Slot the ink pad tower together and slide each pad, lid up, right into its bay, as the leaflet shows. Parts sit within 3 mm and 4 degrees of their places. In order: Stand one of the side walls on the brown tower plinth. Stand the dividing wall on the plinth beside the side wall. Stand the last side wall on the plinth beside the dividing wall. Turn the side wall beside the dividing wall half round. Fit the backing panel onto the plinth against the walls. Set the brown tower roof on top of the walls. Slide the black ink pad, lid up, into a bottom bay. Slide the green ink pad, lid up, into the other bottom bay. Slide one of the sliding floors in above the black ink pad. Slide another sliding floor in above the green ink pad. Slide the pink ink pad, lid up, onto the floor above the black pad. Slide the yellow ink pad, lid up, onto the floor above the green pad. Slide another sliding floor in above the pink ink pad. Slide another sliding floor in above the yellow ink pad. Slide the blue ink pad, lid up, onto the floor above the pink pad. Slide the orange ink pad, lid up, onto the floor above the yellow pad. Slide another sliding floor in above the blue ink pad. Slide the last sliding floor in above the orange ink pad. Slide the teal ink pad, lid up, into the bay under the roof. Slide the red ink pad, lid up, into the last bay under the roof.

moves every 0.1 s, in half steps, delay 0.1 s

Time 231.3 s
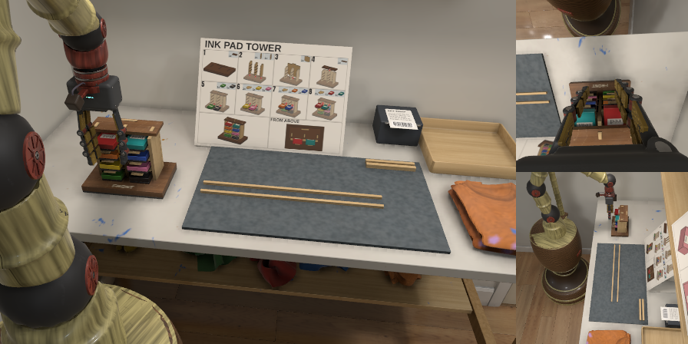C535 R417635451500600499400500510054e428510363

R505496512501500498500
R504496514
R502496513
hold
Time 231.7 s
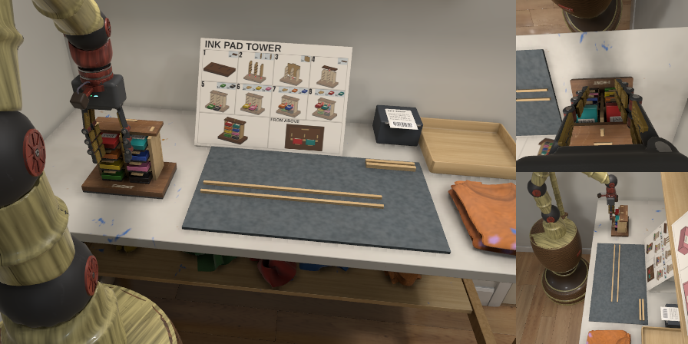C535 R419635454500600499400500510054e428510365

R502496501
hold
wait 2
R499494486
R498488472500500500540
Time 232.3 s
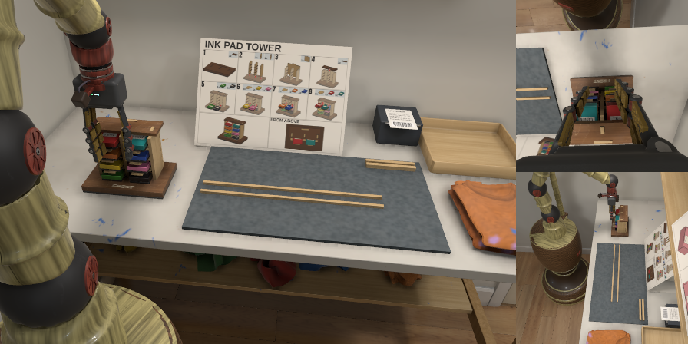C535 R419635455500600500400500510054e428510365

R496482444500500500540
R494478422500500500540
R493480411500500500540
R493484414500500500540
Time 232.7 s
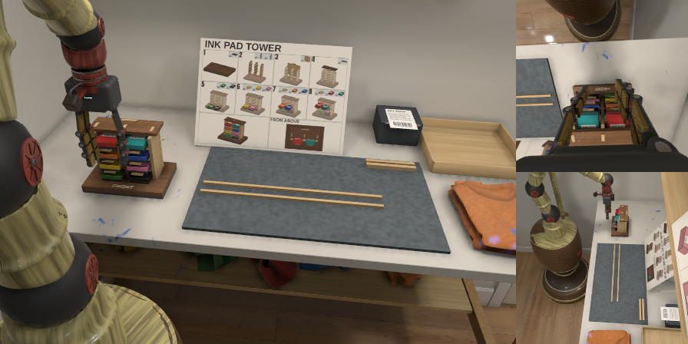C535 R418632443500600500400500510061e429509350

R496488432499500502535
R498492453
R498494475
R499496486
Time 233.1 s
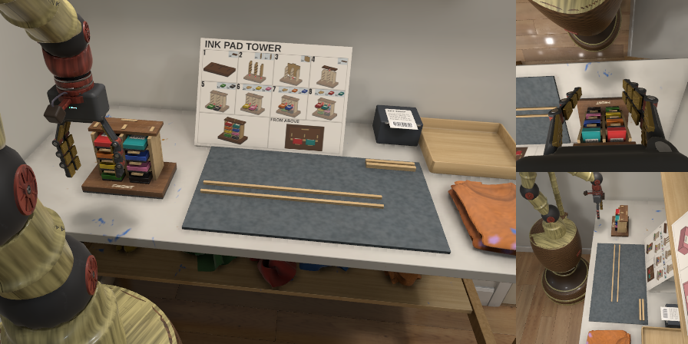C535 R417630431500600500400500510095e431509340

hold
hold
hold
hold
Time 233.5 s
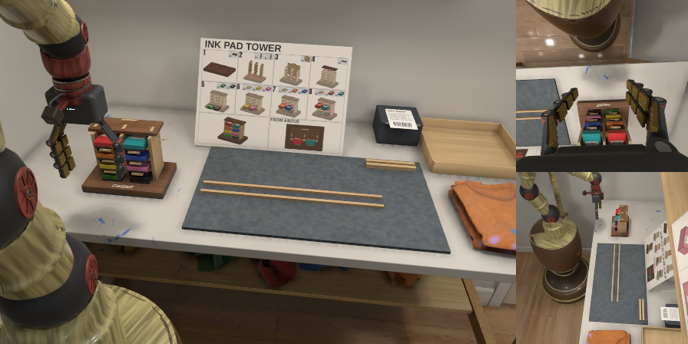C535 R417630430500600500400500510099e431509339

hold
hold
hold
hold
